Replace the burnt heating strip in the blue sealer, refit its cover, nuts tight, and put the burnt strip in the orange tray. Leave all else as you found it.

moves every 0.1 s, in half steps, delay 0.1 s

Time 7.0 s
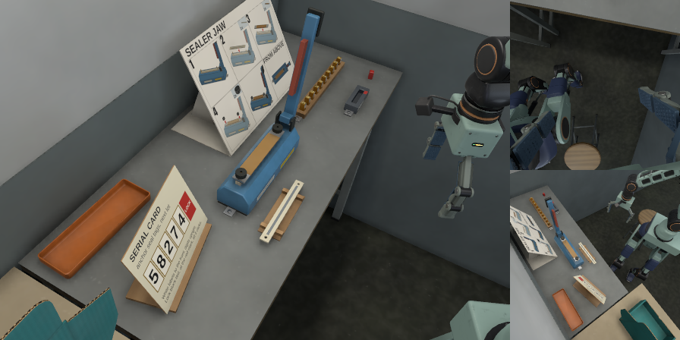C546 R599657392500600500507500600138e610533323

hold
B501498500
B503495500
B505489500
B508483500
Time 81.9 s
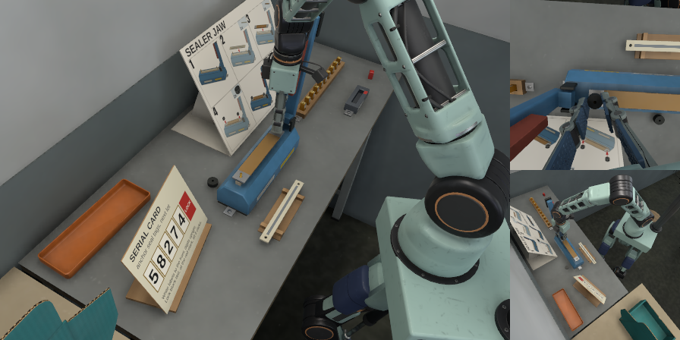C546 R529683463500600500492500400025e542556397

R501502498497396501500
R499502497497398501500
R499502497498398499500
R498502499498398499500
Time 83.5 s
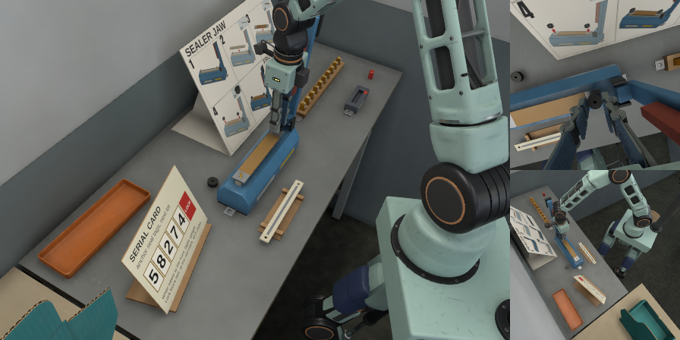C546 R529682463500600500549500587025e565552410

hold
hold
R500488500
R500476500
R501470498
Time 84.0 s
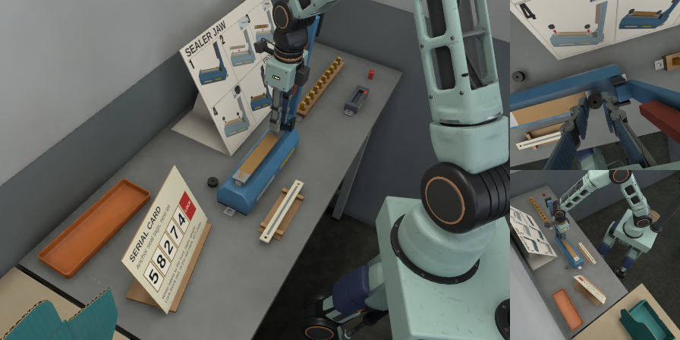C546 R529680463500600500550500587025e566551409

R507470495
R532480477
R558496460
R570520451499500502500
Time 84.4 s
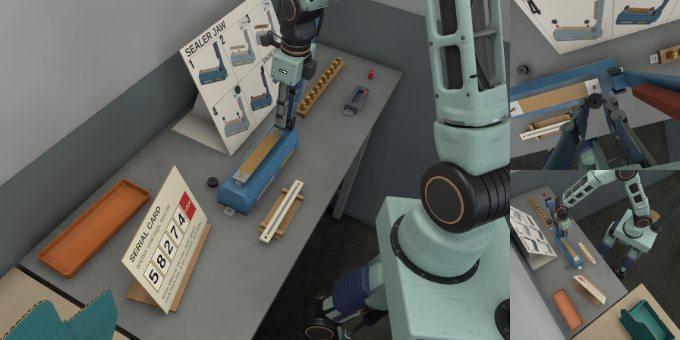C546 R534675459500600500550500587025e569547405

R564544454
R540572470
R516592488
R503592499
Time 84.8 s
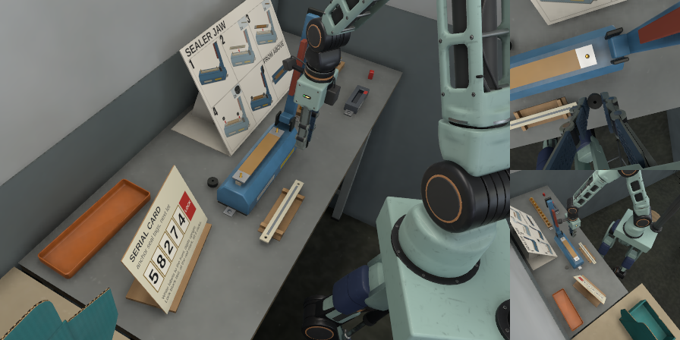C546 R546687452499600500550501587025e573546404

R500580500
R500552500
R500532500
R500518500500498500500
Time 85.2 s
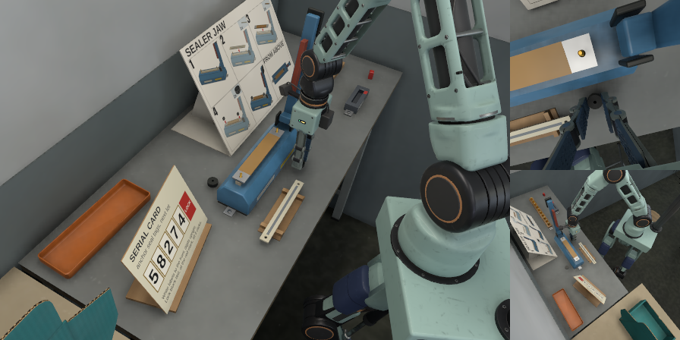C546 R546702452499600500550501587025e567555415

R500512500
hold
R500502500
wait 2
R500500500500500500510
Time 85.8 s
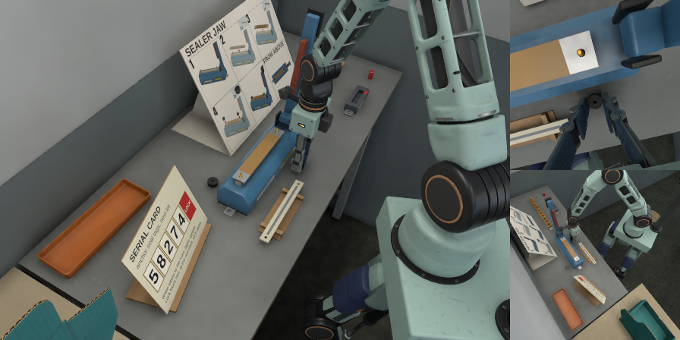C546 R546704452499600500549501587025e567557416

R500500500500500500513
hold
hold
hold
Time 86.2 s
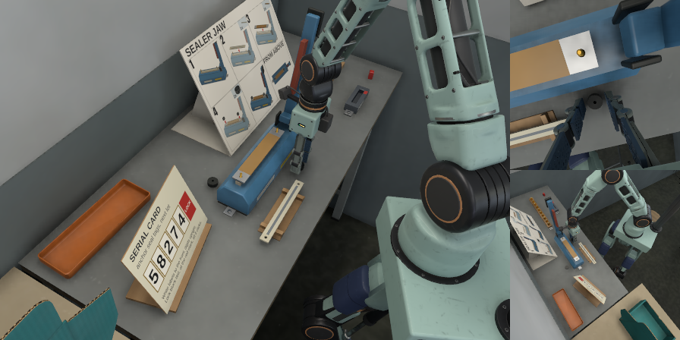C546 R546704452499600500549501587038e567557416

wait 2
R500480500
R500456500
R500430500
R498412499501502498500
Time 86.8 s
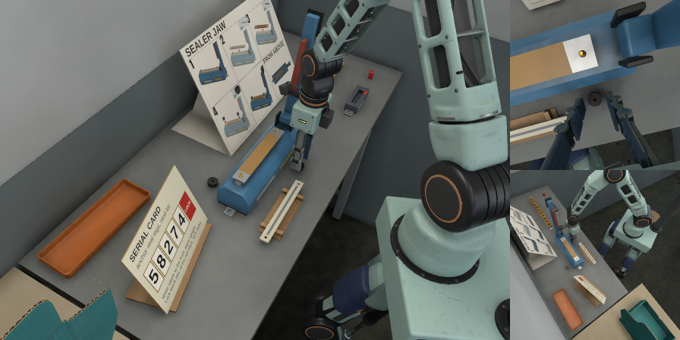C546 R546700452499600500549501587038e568554413

R497404498501506498500
R492408498500512500500
R486444496497522501500
R478478494498532499500
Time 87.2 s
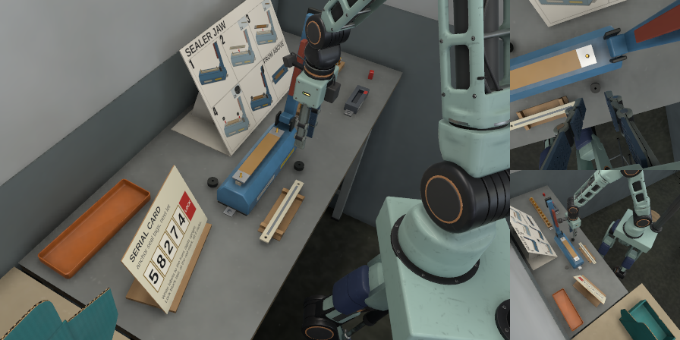C546 R545680451500600501553499585038e573544400

R476496493500536500500
R477498491500536500503
R478500490500536500503
R477502491500536500500
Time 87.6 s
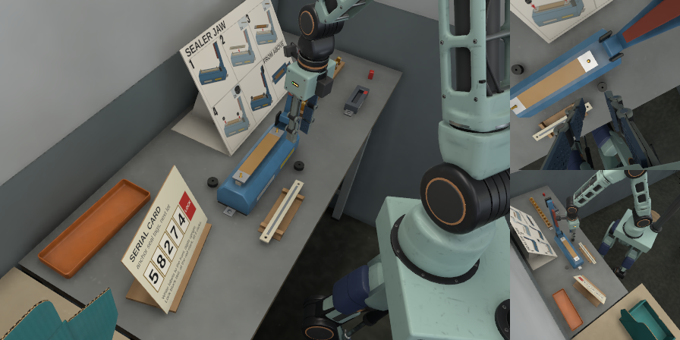C546 R540676450500600500573500569038e570543397

R477500491500534500500
R477500491500536500500e490502497
R477500491500534500500
R476500493500536500500
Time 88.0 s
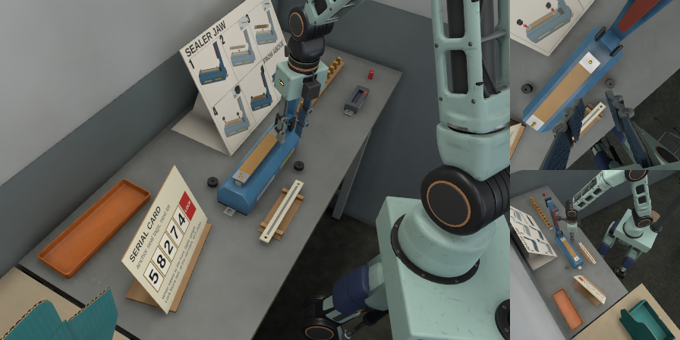C546 R535677447500600500589500546041e567543396

R476500493500536500500
R479500492500536500500
R477500491500534500500
R477500491502534501500
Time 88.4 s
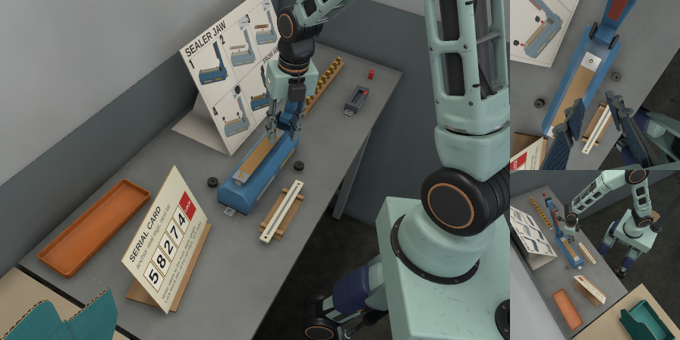C546 R530676446500600500598500520041e563544394

R477500491502536501500
R477500491500536500503
R477500491499534502500
R477500491500534500500
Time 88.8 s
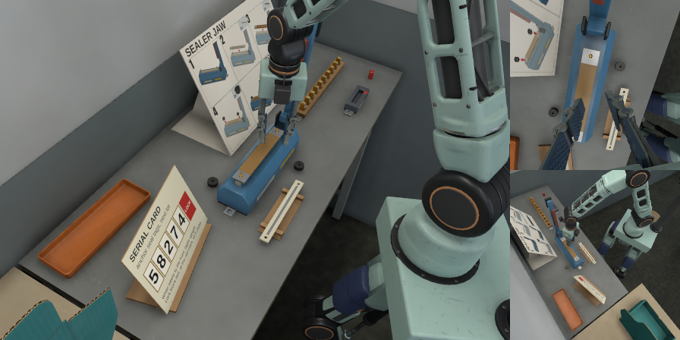C546 R525676444500600500600500493043e560544392

R477500491500536500500
R477500491500536500500
R479500492502534501500
R481502493502530501500
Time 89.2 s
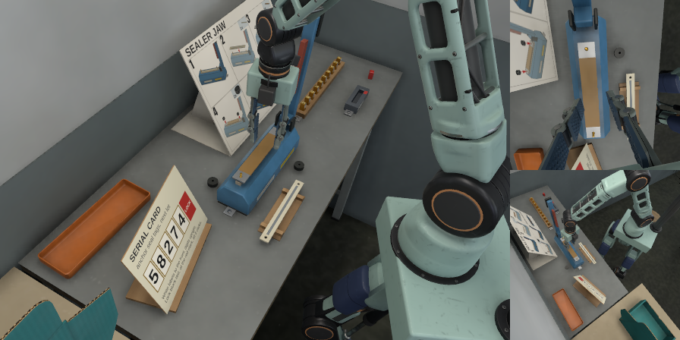C546 R520676442500600500594500466044e556545390

R487512495500520500500
R494522499500510500500
R497516501
hold
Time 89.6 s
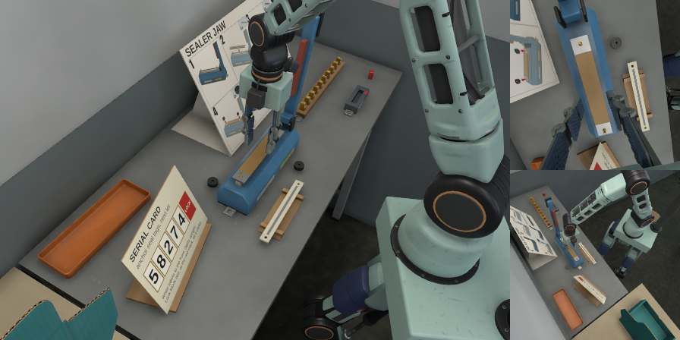C546 R517679441500600500587500451044e553546390

hold
hold
R500516500
R500530500
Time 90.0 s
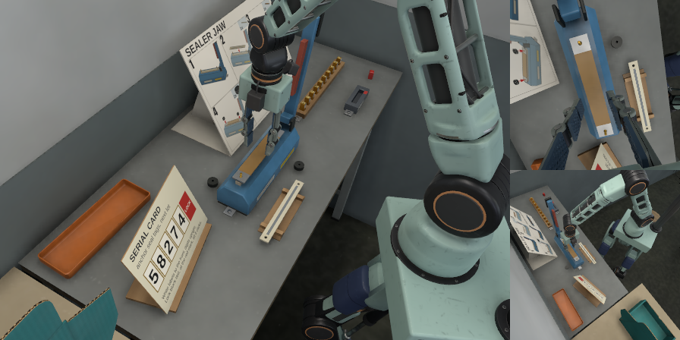C546 R517680441500600501587500451044e552547390

R500532500
R502526501
R503516499
hold
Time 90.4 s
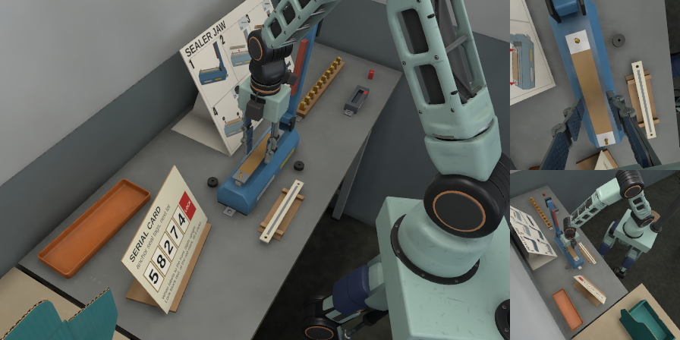C546 R517686441500600500587500451044e549549393

hold
R500500500500500500480
hold
hold
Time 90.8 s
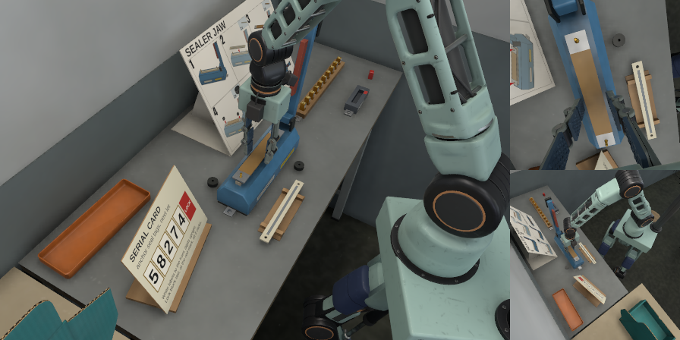C546 R517687441500600500587500451038e549550393

hold
hold
hold
hold
R500500500500500500490
